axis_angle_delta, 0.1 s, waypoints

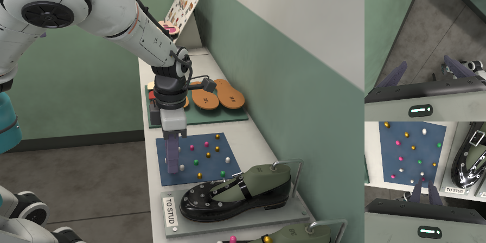R 314 -452 38, 0 0 -100, -65 -76 0, 21. L 484 471 139, 0 0 -100, 0 -100 0, 128. Camera -99 -832 522, 64 54 -55, 64 -76 0

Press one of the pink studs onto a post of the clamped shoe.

right position: 1.0 0.2 0.3; rotation: -0.04 -1.00 0.04 0.1
left position: 0.0 0.0 0.0
